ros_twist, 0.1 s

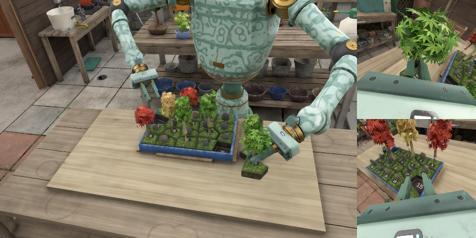R 492 -113 151, 43 77 -48, 89 -45 7, 30. L 614 376 166, 77 -54 -34, -57 -82 3, 10. Base. Camera 1193 585 794, -61 -50 -62, -58 81 -9

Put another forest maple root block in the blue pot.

right_twist: {linear: {x: 0.025, y: -0.231, z: 0.007}, angular: {x: 0.00, y: 0.00, z: -0.41}}
right_gripper: {position: 0.030}
left_twist: {linear: {x: 0.159, y: -0.154, z: 0.078}, angular: {x: 0.03, y: 0.02, z: 0.06}}
left_gripper: {position: 0.009}
cmd_vel: {linear: {x: 0.000, y: 0.000}, angular: {z: 0.00}}
